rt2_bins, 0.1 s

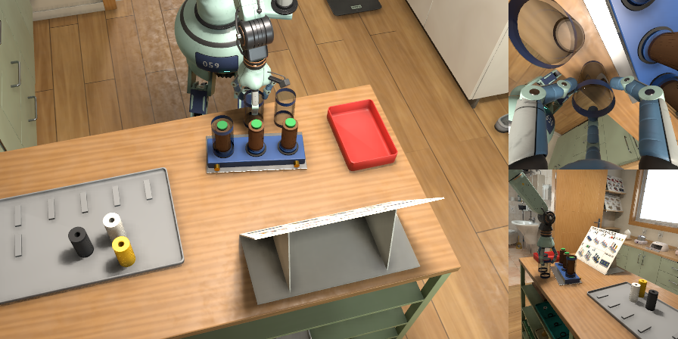R 354 155 95, 0 0 -100, 63 -78 0, 56, tips 0 -36 146, 32 18 146, -31 17 146. Base. Camera 1392 249 1276, -56 -5 -83, -10 99 1

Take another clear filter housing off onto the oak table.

0 128 128 140 128 128 125 135 128 127 128 129 129 128 127 129 128 128 128 128
